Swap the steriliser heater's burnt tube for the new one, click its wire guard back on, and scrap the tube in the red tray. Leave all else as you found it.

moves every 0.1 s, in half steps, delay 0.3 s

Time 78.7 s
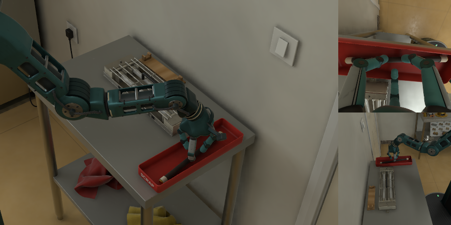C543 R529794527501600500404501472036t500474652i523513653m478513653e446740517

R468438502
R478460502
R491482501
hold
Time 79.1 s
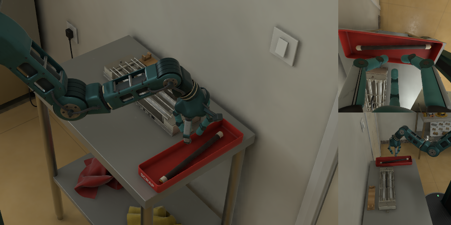C543 R524776527501600500404501473035t500474652i523513652m478513653e444742517

hold
R500500500
hold
hold
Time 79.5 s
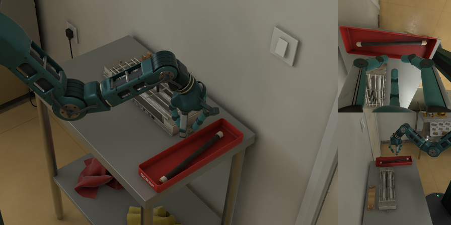C543 R523774528501600500404501472035t500474652i523513652m478513653e444742518

hold
hold
hold
hold
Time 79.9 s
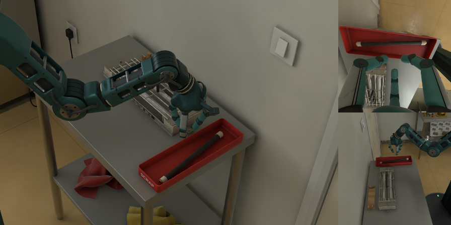C543 R522774528501600500404501472035t500474652i523513652m478513653e444742518

hold
hold
hold
hold
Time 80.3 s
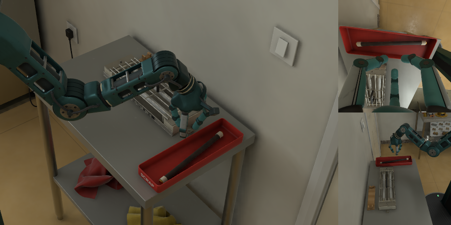C543 R522774528501600500404501472035t500474652i523513652m478513653e444742518

done
